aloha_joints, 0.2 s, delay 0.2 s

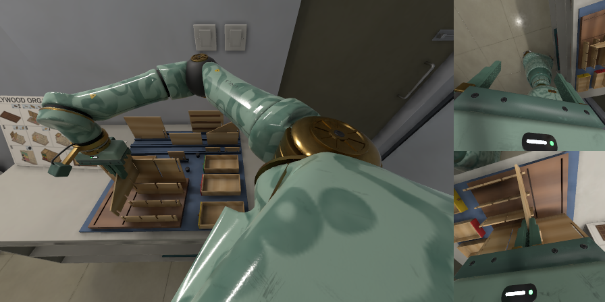R joints 102 33 -99 92 -117 100 -91, 518 -154 165, 0 0 -100, 87 49 0, 3. L joints 142 48 -110 112 160 -113 97, 402 219 361, 0 0 -100, 0 -100 0, 110. Torso joints 326. Base. Head -62 46. Camera 109 -71 543, 33 -61 -72, -88 -48 0
[2.484, 0.834, -1.926, 1.958, 2.784, -1.979, 1.695, 1.00, 1.784, 0.568, -1.726, 1.609, -2.048, 1.753, -1.590, 0.03, 0.326, 0.000, 0.000, 0.000, -1.075, 0.800]

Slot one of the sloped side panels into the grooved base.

[2.484, 0.834, -1.926, 1.958, 2.784, -1.979, 1.695, 1.00, 1.775, 0.570, -1.727, 1.612, -2.053, 1.744, -1.585, 0.00, 0.326, 0.000, 0.000, 0.000, -1.075, 0.800]
